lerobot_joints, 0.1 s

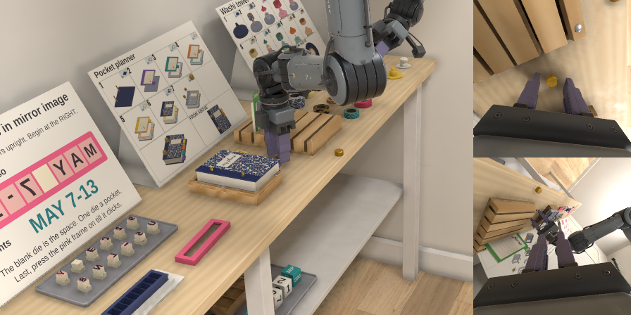R joints 8 80 -91 115 9 29 49, 143 -203 171, 18 90 -41, -77 39 50, 20. L joints -10 5 -42 92 22 -81 76, 277 39 22, 0 0 -100, -82 57 0, 42. Torso joints 691. Base. Camera -454 1442 770, 47 -77 -43, -87 -48 -9
{"right_j1.pos": 8.5, "right_j2.pos": 79.7, "right_j3.pos": -91.0, "right_j4.pos": 115.3, "right_j5.pos": 8.7, "right_j6.pos": 28.6, "right_j7.pos": 49.3, "right_grip.pos": 21, "left_j1.pos": -10.1, "left_j2.pos": 4.6, "left_j3.pos": -41.7, "left_j4.pos": 92.1, "left_j5.pos": 21.6, "left_j6.pos": -81.0, "left_j7.pos": 75.9, "left_grip.pos": 45, "t1.pos": 691.1, "forward.pos": 0.0, "left.pos": 0.0, "turn_left.pos": 0.0}

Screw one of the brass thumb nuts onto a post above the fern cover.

{"right_j1.pos": 8.5, "right_j2.pos": 79.6, "right_j3.pos": -91.0, "right_j4.pos": 115.3, "right_j5.pos": 8.7, "right_j6.pos": 28.6, "right_j7.pos": 49.3, "right_grip.pos": 21, "left_j1.pos": -10.5, "left_j2.pos": 3.7, "left_j3.pos": -40.6, "left_j4.pos": 90.4, "left_j5.pos": 21.0, "left_j6.pos": -79.2, "left_j7.pos": 75.3, "left_grip.pos": 2, "t1.pos": 691.1, "forward.pos": -0.1, "left.pos": 0.2, "turn_left.pos": 0.0}
